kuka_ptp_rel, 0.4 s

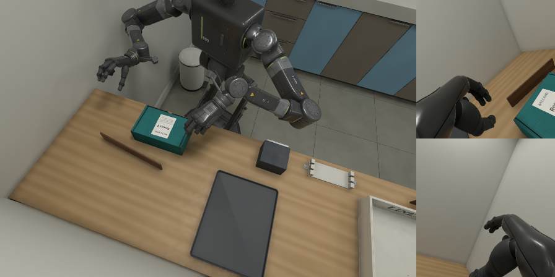R joints 40 53 -54 126 -31 -50 95, 532 -163 1080, 85 26 -46, 49 -6 87, 88, tips 15 -5 124, 24 98 125, 7 98 125, -10 40 66, -21 39 60. L joints 52 65 -39 132 45 -70 57, 468 225 1071, 33 -17 -93, -94 6 -35, 26, tips 15 -26 124, 24 -68 125, 6 -67 125, -10 -40 66, -21 -39 60. Torso joints 312. Base. Camera 789 509 1772, -41 -27 -87, -64 77 7

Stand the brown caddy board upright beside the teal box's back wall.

R: PTP_REL {A1 0.04, A2 -0.06, A3 -0.01, A4 -0.12, A5 0.03, A6 0.06, A7 -0.01}
R: GRIP(88.6)
L: PTP_REL {A1 -7.22, A2 15.52, A3 4.20, A4 4.39, A5 3.33, A6 14.39, A7 0.15}
L: GRIP(26.2)
